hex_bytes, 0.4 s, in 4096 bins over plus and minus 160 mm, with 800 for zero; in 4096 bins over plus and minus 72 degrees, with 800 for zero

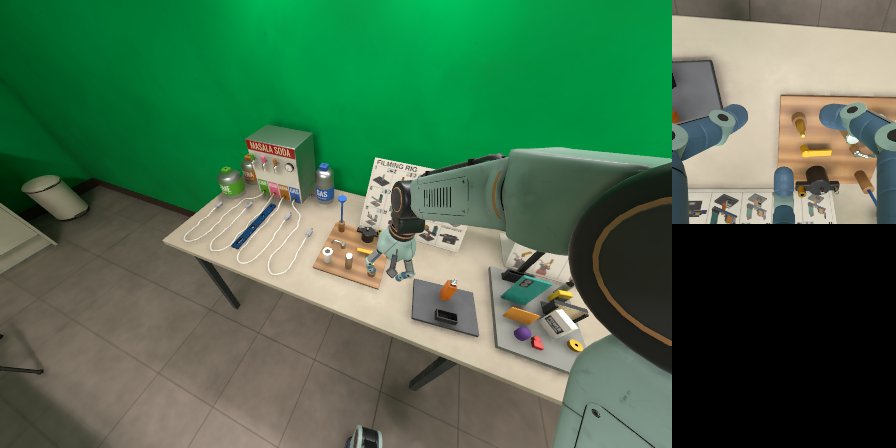R 143 529 350, -4 100 4, -66 -6 75, 64, tips 0 -40 147, 35 20 147, -35 20 147. Base. Head 16 46. Camera 1520, 0 72 70, 100 0 0

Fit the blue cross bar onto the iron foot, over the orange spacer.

8008008008008008008BE8008008008008008008008008008CBB727E3800800
